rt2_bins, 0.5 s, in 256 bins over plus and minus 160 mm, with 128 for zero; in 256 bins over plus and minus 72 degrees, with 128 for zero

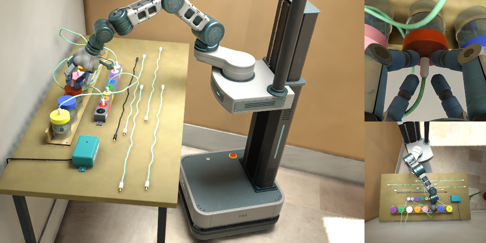R 771 -18 138, 49 -9 -87, 72 60 35, 30, tips 0 -24 157, 24 0 157, 0 25 157, -26 0 158. Base. Camera 734 1453 1049, -23 -76 -61, -97 24 6

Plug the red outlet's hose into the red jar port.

0 128 128 126 129 128 128 244 128 137 128 119 128 128 128 118 128 140 128 127 128 128 128
